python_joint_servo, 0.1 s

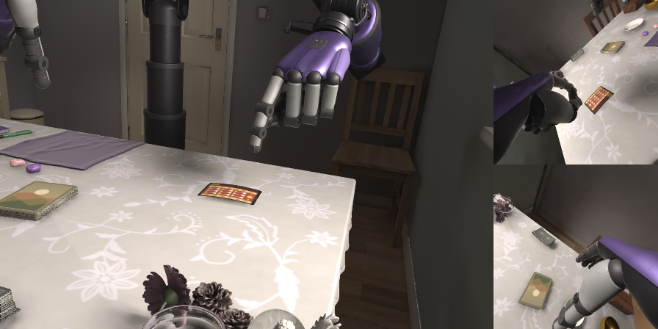R joints 46 -2 -51 96 4 -103 52, 747 79 963, 0 0 -100, 100 0 0, 168, tips 26 -18 216, 37 182 218, 7 183 219, -22 184 213, -49 181 180. L joints -32 33 28 138 47 -68 -3, 452 541 862, 7 -2 -100, -98 20 -7, 0, tips 58 -136 166, 50 -192 212, 9 -71 112, -17 -66 103, -38 -66 96. Torso joints 543. Camera 1281 697 1079, -91 -27 -32, -31 95 7
right.servo_j([0.806, -0.039, -0.892, 1.680, 0.077, -1.789, 0.910])
right.gripper.move(0.168)
right.move_thumb(0.026, -0.018, 0.216)
right.move_index(0.037, 0.182, 0.218)
right.move_middle(0.007, 0.183, 0.219)
right.move_ring(-0.022, 0.184, 0.213)
right.move_little(-0.049, 0.181, 0.180)
left.servo_j([-0.553, 0.584, 0.486, 2.400, 0.816, -1.185, -0.050])
left.gripper.move(0.000)
left.move_thumb(0.058, -0.136, 0.166)
left.move_index(0.050, -0.192, 0.212)
left.move_middle(0.009, -0.071, 0.112)
left.move_ring(-0.017, -0.066, 0.103)
left.move_little(-0.038, -0.066, 0.096)
torso.move(0.543)

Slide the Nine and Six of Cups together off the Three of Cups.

right.servo_j([0.807, -0.039, -0.892, 1.680, 0.079, -1.791, 0.909])
left.servo_j([-0.562, 0.530, 0.409, 2.341, 0.779, -1.057, -0.142])
left.move_middle(0.009, -0.070, 0.112)
